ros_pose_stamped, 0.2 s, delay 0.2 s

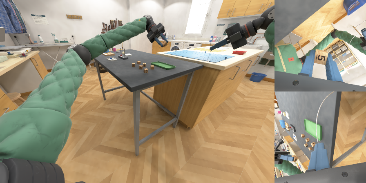R 861 -141 1043, 31 73 -61, -14 -60 -79, 0. L 820 137 1064, -42 -71 -57, 32 -70 64, 24. Camera 145 35 1109, 78 33 -53, 39 -92 0
right_pose: {position: {x: 0.8607, y: -0.1407, z: 1.0425}, orientation: {x: -0.888, y: 0.129, z: -0.110, w: 0.427}}
right_gripper: {position: 0.0000}
left_pose: {position: {x: 0.8195, y: 0.1367, z: 1.0637}, orientation: {x: 0.882, y: 0.067, z: -0.267, w: 0.382}}
left_gripper: {position: 0.0242}

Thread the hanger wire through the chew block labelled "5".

right_pose: {position: {x: 0.9179, y: -0.0596, z: 1.0572}, orientation: {x: -0.897, y: 0.016, z: -0.056, w: 0.438}}
left_pose: {position: {x: 0.8320, y: 0.1488, z: 1.0849}, orientation: {x: 0.846, y: 0.170, z: -0.308, w: 0.401}}
left_gripper: {position: 0.0000}
